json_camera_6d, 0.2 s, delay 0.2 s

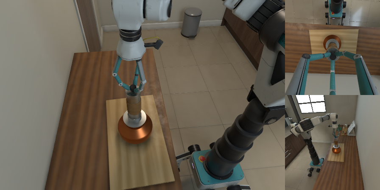R -34 -29 682, 0 66 75, -37 70 -61, 17, tips 0 -13 198, 14 8 199, -13 8 199. Base. Camera 822, 0 -65 -76
{"arm": {"position": [-0.034, -0.029, 0.682], "rotation": [0.929, 0.282, -0.241, -0.371, 0.698, -0.612], "gripper": 0.017, "thumb": [0.000, -0.013, 0.198], "index": [0.014, 0.008, 0.199], "middle": [-0.013, 0.008, 0.199]}, "base": [0.000, 0.000, 0.000]}

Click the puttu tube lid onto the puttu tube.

{"arm": {"position": [-0.032, -0.031, 0.680], "rotation": [0.928, 0.282, -0.242, -0.372, 0.700, -0.610], "gripper": 0.020, "thumb": [0.000, -0.014, 0.198], "index": [0.015, 0.009, 0.199], "middle": [-0.014, 0.009, 0.199]}, "base": [0.000, 0.000, 0.000]}
